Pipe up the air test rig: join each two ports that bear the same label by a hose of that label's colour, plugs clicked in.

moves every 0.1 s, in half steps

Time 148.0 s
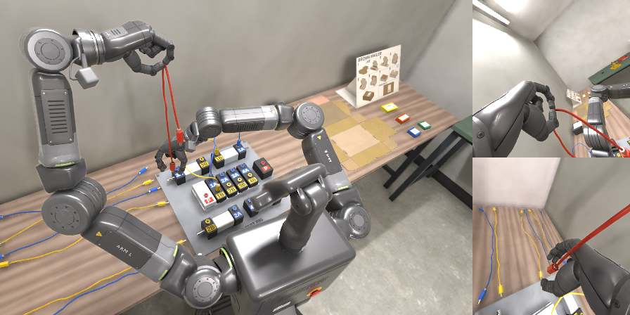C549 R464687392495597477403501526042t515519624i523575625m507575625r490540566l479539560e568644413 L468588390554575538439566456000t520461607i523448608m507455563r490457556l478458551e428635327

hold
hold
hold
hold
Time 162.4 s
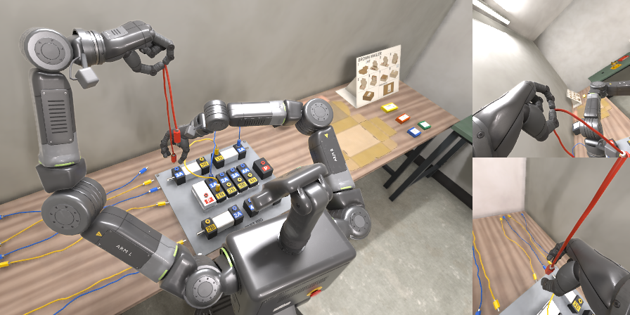C549 R465681400483595473413499549039t515520624i524574625m506574625r490540566l479539559e573639412 L468589390554575538439566456000t520461607i523448608m507455563r490457556l478458551e427635327

R481498474510500495500e470478477
R484498480508500494500
R487498483508500496500
R493498489
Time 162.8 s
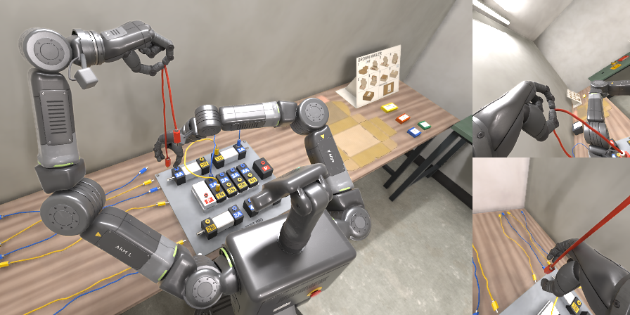C549 R461682396486597479413499549041t515519624i524575625m506575625r490540566l479539559e567636408 L468588390554575538439566456000t520461607i523448608m507455563r490457556l478458551e427635326

R498498493503500499500
hold
hold
hold
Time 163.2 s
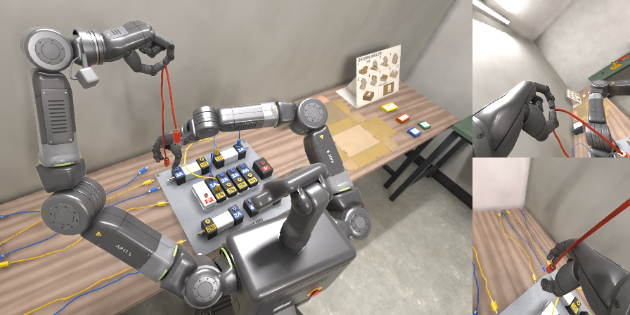C549 R460682395487597480413499549041t515519624i524575625m506575625r490540566l479539559e566635407 L468589390554575538439566456000t520461607i523448608m507455563r490457556l478458551e427635327

hold
hold
hold
hold
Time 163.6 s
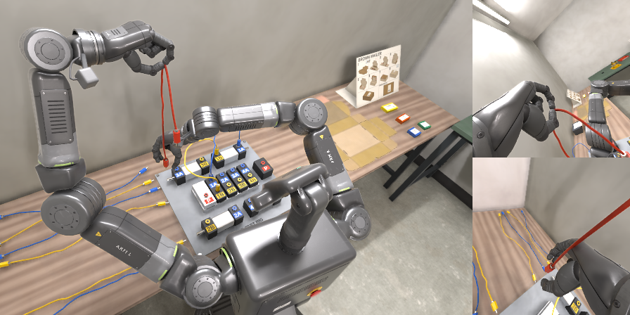C549 R460682395487597480413499549041t515519624i524575625m506575625r490540566l479539559e566635407 L468588390554575538439566456000t520461607i523448608m507455563r490457556l478458551e427635326

hold
hold
hold
hold
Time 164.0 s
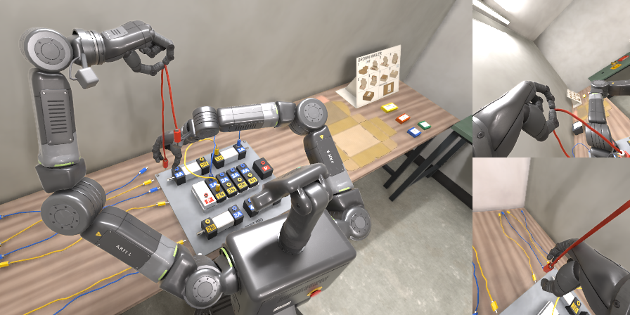C549 R460682395487597480413499549041t515519624i524575625m506575625r490540566l479539559e566635407 L468588390554575538439566456000t520461607i523448608m507455563r490457556l478458551e427635326

hold
hold
hold
hold
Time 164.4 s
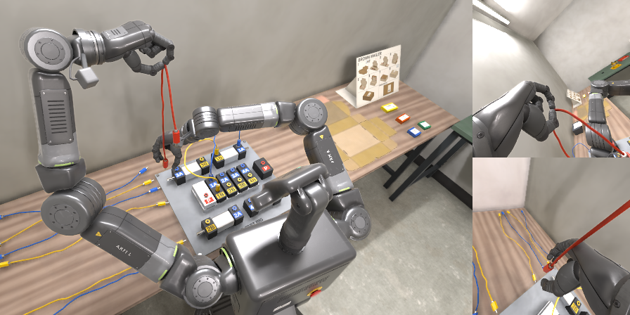C549 R460682395487597480413499549041t515519624i524575625m506575625r490540566l479539559e566635407 L468588390554575538439566456000t520461607i523448608m507455563r490457556l478458551e427635326

hold
hold
hold
hold
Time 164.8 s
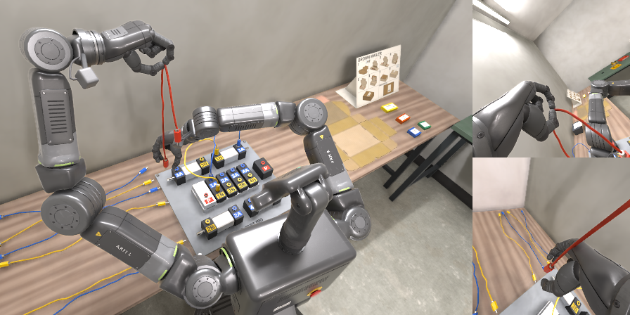C549 R460682395487597480413499549041t515519624i524575625m506575625r490540566l479539559e566635407 L468588390554575538439566456000t520461607i523448608m507455563r490457556l478458551e427635326

hold
hold
hold
hold
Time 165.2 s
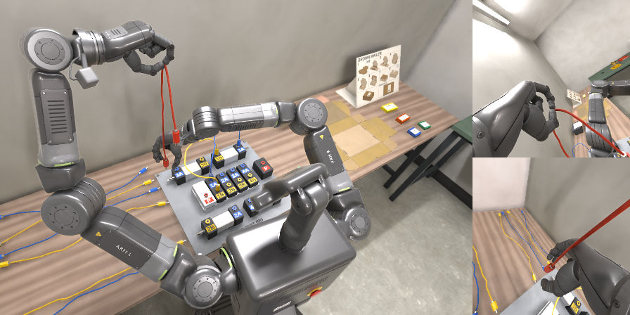C549 R460682395487597480413499549041t515519624i524575625m506575625r490540566l479539559e566635407 L468588390554575538439566456000t520461607i523448608m507455563r490457556l478458551e427635326

hold
hold
hold
hold
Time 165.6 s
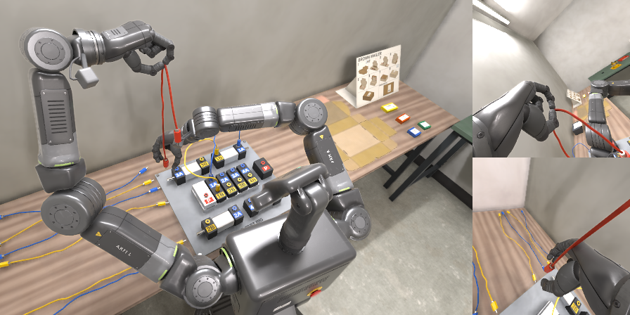C549 R460682395487597480413499549041t515519624i524575625m506575625r490540566l479539559e566635407 L468588390554575538439566456000t520461607i523448608m507455563r490457556l478458551e427635326

hold
hold
hold
hold
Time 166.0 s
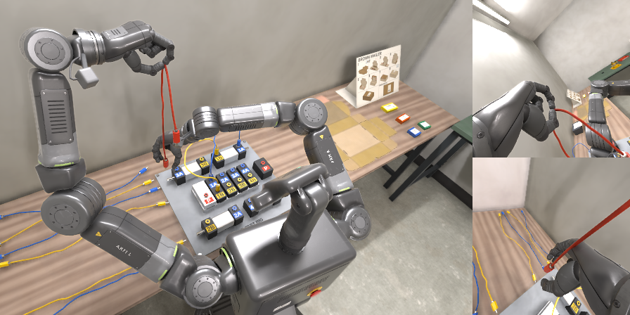C549 R460682395487597480413499549041t515519624i524575625m506575625r490540566l479539559e566635407 L468588390554575538439566456000t520461607i523448608m507455563r490457556l478458551e427635326

hold
hold
hold
hold
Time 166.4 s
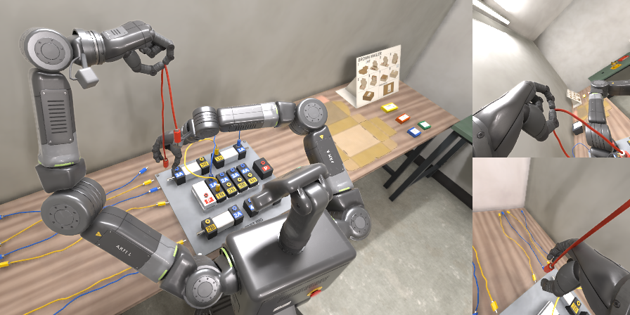C549 R460682395487597480413499549041t515519624i524575625m506575625r490540566l479539559e566635407 L468588390554575538439566456000t520461607i523448608m507455563r490457556l478458551e427635326

hold
hold
hold
R500498500t500505500i500496500m500496500
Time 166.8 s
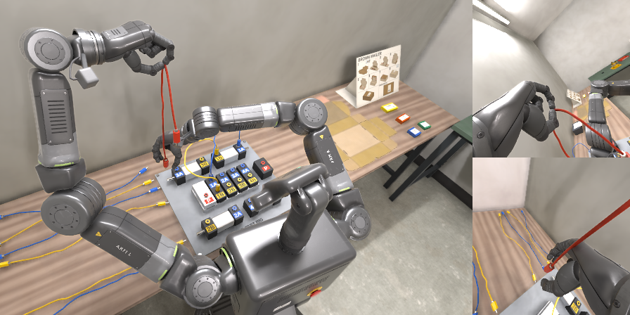C549 R460682395487597480413499549041t515519624i524575625m506575625r490540566l479539559e566635407 L468588390554575538439566456000t520461607i523448608m507455563r490457556l478458551e427635326

R499498502i500495500
R500498500t500505500i500495500m500496500
Rt500504500i500495500m500496500
Rt500503500i500495500m500496500
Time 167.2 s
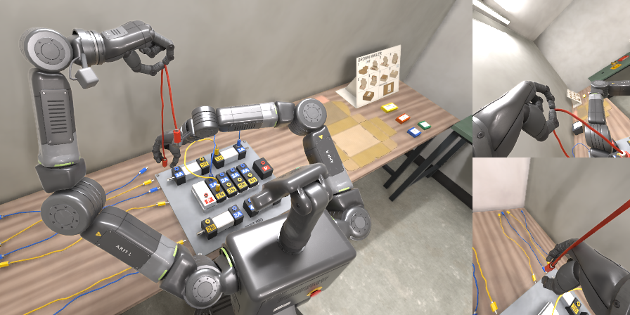C549 R459682396487597480413499549030t515525624i524569625m506570625r490540566l479539559e566636407 L468588390554575538439566456000t520461607i523448608m507455563r490457556l478458551e427635326

Rt500503500i500495500m500496500
Rt500504500i500495500m500496500
Ri500495500m500496500
Rt500504500i500495500m500496500
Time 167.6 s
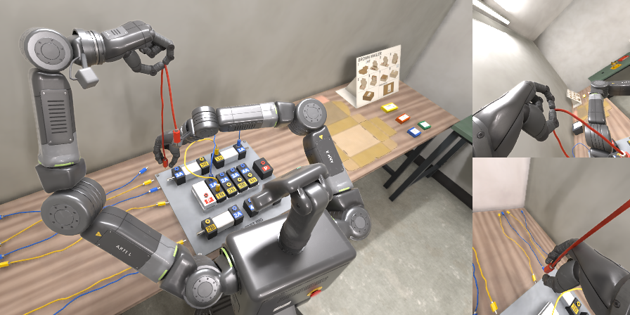C549 R459682396487597480413499549020t515529624i524563625m506565625r490540566l479539559e566636407 L468588390554575538439566456000t520461607i523448608m507455563r490457556l478458551e427635326

Rt500504500i500495500m500496500
Rt500504500i500495500m500496500
Rt500504500i500495500m500496500
Rt500502500i500494500m500495500
